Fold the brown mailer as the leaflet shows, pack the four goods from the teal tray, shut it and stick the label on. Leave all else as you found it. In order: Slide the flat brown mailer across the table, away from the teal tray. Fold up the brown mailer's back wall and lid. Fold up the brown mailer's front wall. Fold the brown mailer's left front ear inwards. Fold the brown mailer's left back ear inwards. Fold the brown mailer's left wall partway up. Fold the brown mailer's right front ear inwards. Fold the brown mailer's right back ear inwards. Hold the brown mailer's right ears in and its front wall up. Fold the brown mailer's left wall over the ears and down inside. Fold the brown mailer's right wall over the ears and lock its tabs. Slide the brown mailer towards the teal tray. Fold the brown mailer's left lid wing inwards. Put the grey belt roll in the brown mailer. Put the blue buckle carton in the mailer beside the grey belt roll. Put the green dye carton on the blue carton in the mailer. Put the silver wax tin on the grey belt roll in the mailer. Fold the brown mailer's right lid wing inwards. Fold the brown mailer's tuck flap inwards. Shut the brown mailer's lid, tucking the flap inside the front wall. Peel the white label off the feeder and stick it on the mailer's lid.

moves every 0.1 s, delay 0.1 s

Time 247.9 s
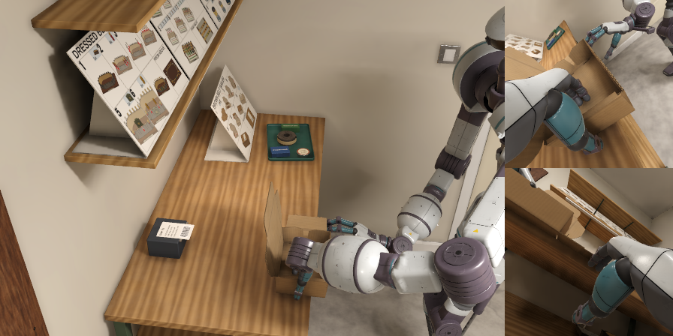C535 R577847629407534515466406505100t522498653i530618655m506619654e706809700 L539822552486599500484498401083t521494653i530390655m505390654e622724466

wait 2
R496485502501499499500 L501505500498500500500i501498500
R493471503502499498500
R493460503504498497500
R496459500506498496500
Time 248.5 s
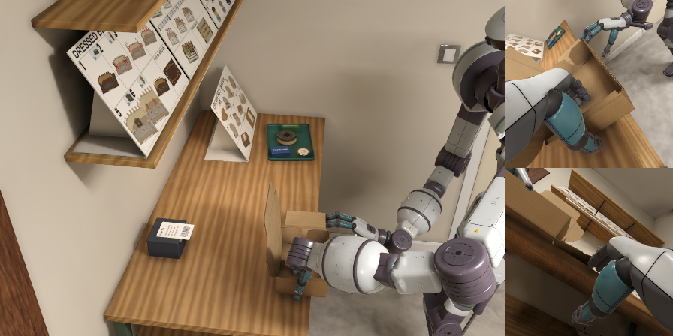C535 R576839629408536515464407503100t522498653i530618655m506618654e707808703 L539822552486599500485498401084t521494653i530390655m505390654e622724466

R496457498508497494500
R495459494509495493500
R493462490510494492500
R491465487511493491500i500502500
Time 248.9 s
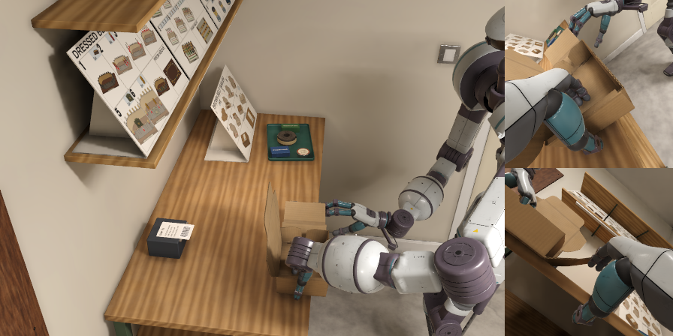C535 R574823628411542514456411490099t522498653i530617655m506618654e710806709 L539822552486599500485498401084t521494653i529389655m505390654e622724466

R488467484512492492500i500503499
R485470482513491493500e481499504 Li502500500
R483476479513491494500e471499505
R480480478513490494500 Li502501500
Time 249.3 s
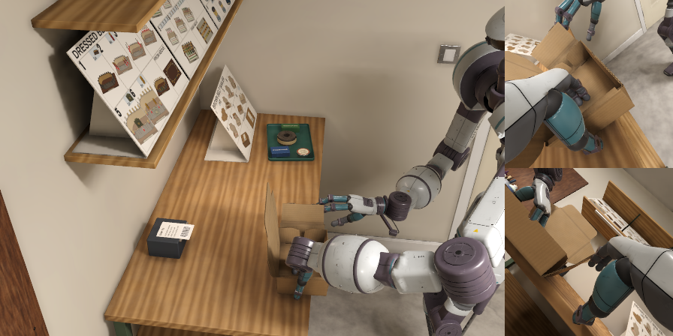C535 R570810621414550513449420470100t522498653i530618654m506618654e707805710 L539822552486599500485498401084t521494653i529388655m505390654e622724466

R479485478513489495500
R479486480512489496500 Li502502500
R486492487507493497500
Ri501500501
